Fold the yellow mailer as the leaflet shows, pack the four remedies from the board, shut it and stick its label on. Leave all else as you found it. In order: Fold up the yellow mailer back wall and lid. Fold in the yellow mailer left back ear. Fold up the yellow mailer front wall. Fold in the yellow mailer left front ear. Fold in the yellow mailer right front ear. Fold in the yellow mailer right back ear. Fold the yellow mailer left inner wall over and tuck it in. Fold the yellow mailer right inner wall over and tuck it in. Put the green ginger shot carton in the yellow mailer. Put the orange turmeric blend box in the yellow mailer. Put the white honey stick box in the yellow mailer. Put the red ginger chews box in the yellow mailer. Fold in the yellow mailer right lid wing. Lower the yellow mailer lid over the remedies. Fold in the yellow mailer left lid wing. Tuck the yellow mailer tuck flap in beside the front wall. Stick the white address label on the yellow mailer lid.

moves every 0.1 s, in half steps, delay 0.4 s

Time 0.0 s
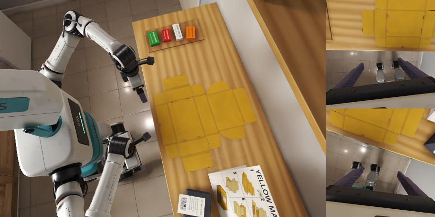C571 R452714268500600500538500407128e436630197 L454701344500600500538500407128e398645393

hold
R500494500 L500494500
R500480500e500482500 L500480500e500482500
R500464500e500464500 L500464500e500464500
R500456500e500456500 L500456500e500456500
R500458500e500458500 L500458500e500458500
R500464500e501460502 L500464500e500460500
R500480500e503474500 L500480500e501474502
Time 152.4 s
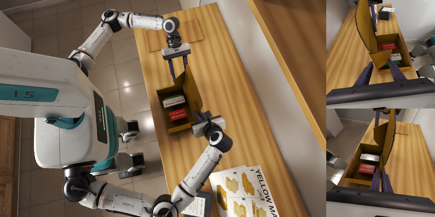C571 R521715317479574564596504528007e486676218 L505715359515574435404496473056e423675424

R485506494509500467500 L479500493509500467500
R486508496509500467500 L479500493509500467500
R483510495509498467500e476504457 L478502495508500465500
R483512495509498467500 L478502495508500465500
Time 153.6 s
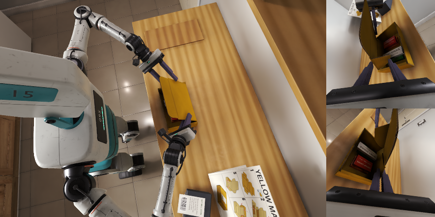C571 R512719314528557577573435521007e472683190 L493716357564557449426564479056e386675433

hold
hold
L504482530501504504534
L505464560502508506500
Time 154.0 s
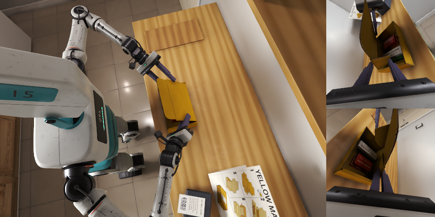C571 R511720314532553579567429520006e470685188 L491717356569553450432571481056e382675432

L501454550506504513500
L499454521513496523500
L501458502518490526500
L500460497520488525500
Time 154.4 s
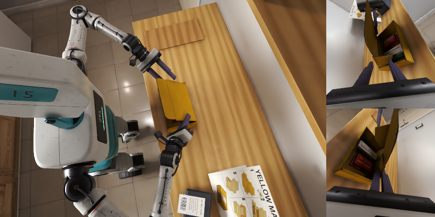C571 R511720314532553579567429520006e470685188 L491716359567554449431570482056e382675432

L499462496520486525500
L498462494521486527500
L498460494521488527500e592462480
L495460494520488528500
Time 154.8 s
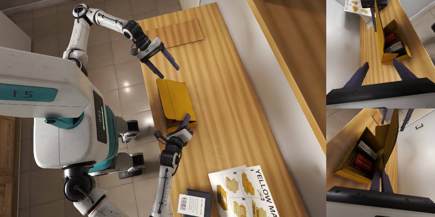C571 R511720314532553579567429520006e470685188 L491705365558569457420559487090e387673433

L493460495520486528500
L495460494520488525500
L495460491520488525500
L496460485521488527500
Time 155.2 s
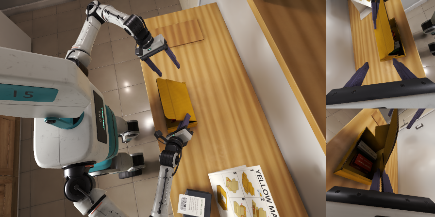C571 R510720314532553579567429520006e470685188 L491696364546585474411544487090e406668430

L501464466520488525500e567432434
L505470442516490520500e556418422
L512482422511494514500e546428423
L517498409e545456428
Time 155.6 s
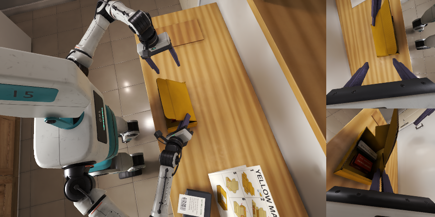C571 R511720314532553579567429520006e470685188 L489687362530595491406528483090e424657421

L521510404500498500500e545476431
L522512403
L521510401
L521510401
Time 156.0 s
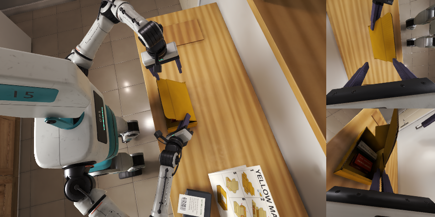C571 R511720314532553579567429520006e470685189 L491681348516599504404517480090e437641405

L515508432
L506504472
hold
hold
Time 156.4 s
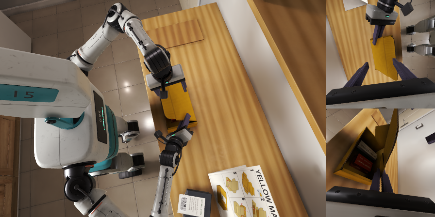C571 R511720314532553579567429520006e470685189 L495684326516599504404517479090e447637389

L501520502
L500540503500502500500e502512512
L495544504
L491536502
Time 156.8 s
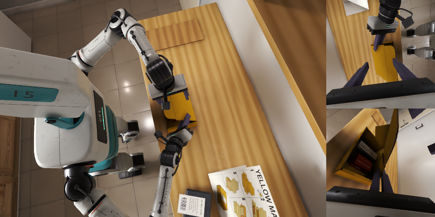C571 R511720314532553579567429520006e470685188 L496684320517599503404517479090e450637381

L489534499
R504500499500502500500 L486532498
L489534499
L492540499
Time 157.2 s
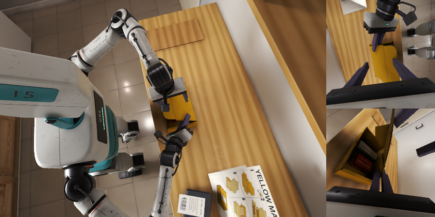C571 R510720314532553579567429520007e470685188 L496691320517599503404517479090e450639383

L498544501
L504542502
L505528503
L504512502
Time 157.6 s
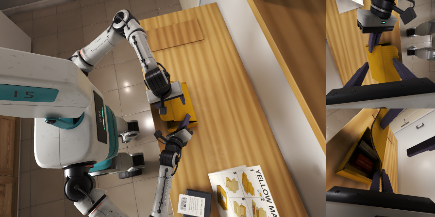C571 R511721314533553578567429521007e470685189 L493698320517599503404517479090e451642385

hold
L504504502
hold
hold
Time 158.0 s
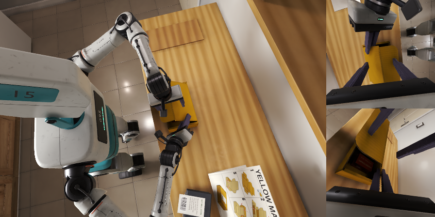C571 R511721314533553578567429520007e470685189 L493705320516599503403516479091e452646386

hold
R497502500502500496500 L508534501e502510503
R497504500503500490500 L514564502e507520502
R497506500503500488500 L521562504500502497500e510526500
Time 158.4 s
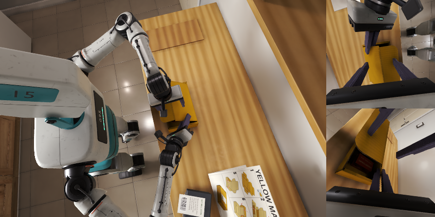C571 R511721314533553578567429520007e470685189 L493705320516599503403516479091e452646386

R496504501503500490500 L524542504
R494504499503500490500 L525530506
R494504499503500490500 L525522506
L518514503
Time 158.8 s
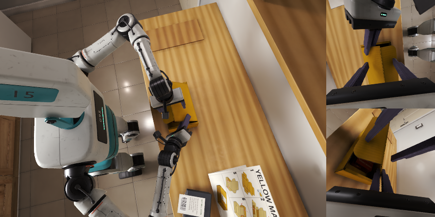C571 R511721314535551578564426520007e470687188 L494711320516599503403516479090e453648387

R496502501
hold
hold
R493506501503498490500 L503512500
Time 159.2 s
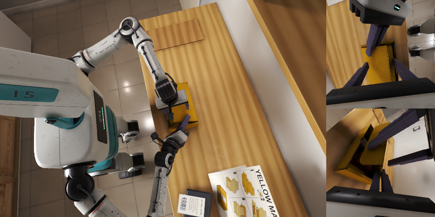C571 R511722314541546579557420518007e468690187 L499718321516599503403516480091e454652386

R492512499505498481500 L500524500
R489516499505498478500 L497530500
R490516500504498476500 L498528501
R492514499504498479500 L500518500499500506500
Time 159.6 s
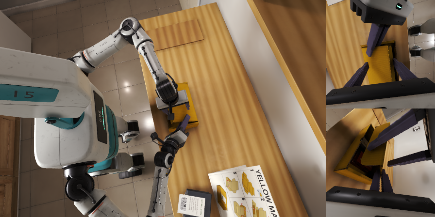C571 R511722314541546579556419518007e468691187 L499719321516599503403516481091e454652386

R493514501502498486500 L499508498497500515500
R494514499501498492500 L498498497495500519500
R494514499499498496500 L498496497497500518500
L498496497497500512500
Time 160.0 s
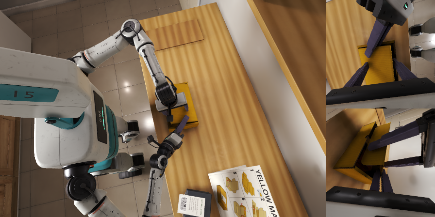C571 R509724314548534581540409514007e463699186 L498725321516599503403516480091e455655387

hold
R494512499498500501500
hold
hold
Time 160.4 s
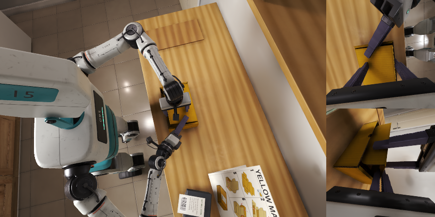C571 R509725314550529582533406513007e460704185 L497725321503600501402503480091e456657385

hold
R488506489498500501516
R480502475500500500500
R476498463
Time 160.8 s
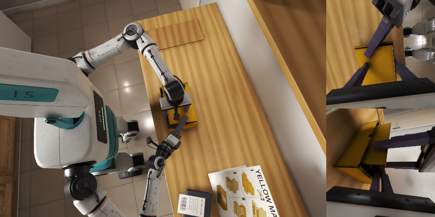C571 R509725314551528581532406512007e459705185 L497724320502600500402502480091e457658384

R474494457
R477492449
R484492441
R492494435
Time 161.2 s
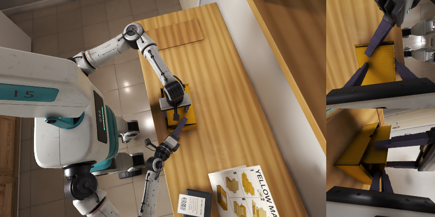C571 R507725311552527581532406511007e457704183 L496724319501600499402501481092e457658384

R499496444
R501500469
R503502490
hold
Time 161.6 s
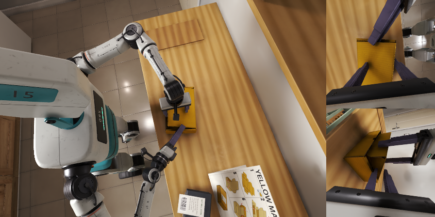C571 R504723299551528581532406512022e449698174 L497724320502600500402502481091e457657384

hold
hold
hold
R542490498502512499500 L494510505501514502500
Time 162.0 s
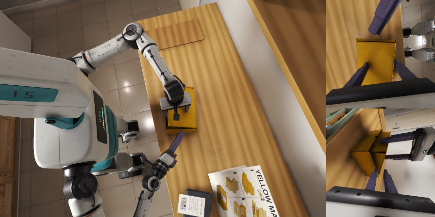C571 R504722294551528582532406512022e444692169 L497724320502600500402502481091e457657384

R585478494502524496500 L487514506500526503500
R599472493505530496500e538524531 L484518502501526504500
R599472493505530496500 L484520500501522504500
R598472491505530496500 L486522498
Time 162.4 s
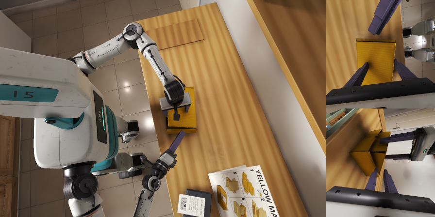C571 R504722294551528582532406512022e444692169 L497724320502600500402502481091e457657384

R596472492503530495500 L490522500498504504500e498506507
R596472492503528495500 L494520502
R588474491505526496500 L496516501
R553484493503518498500
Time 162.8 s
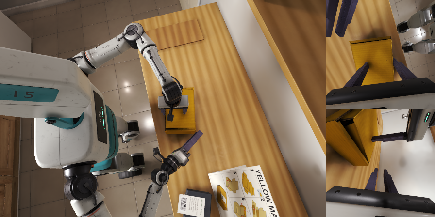C571 R526716292569524569531405502022e451696175 L494727320501600500400501499090e456659386

L497508500
R502500499
hold
R499496498498502501504 L498508501501500502460
